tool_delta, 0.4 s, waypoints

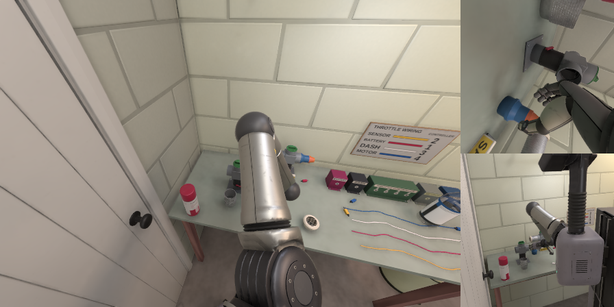R 159 577 505, 28 55 79, -94 0 33, 52, tips 13 7 105, 17 71 105, 3 72 105, -11 72 102. Base. Head -57 41. Camera 642, 0 66 75, 100 0 0

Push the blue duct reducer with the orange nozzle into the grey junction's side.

R499499539500499500499t500500500i500500500m500501500r500500500 B500500500
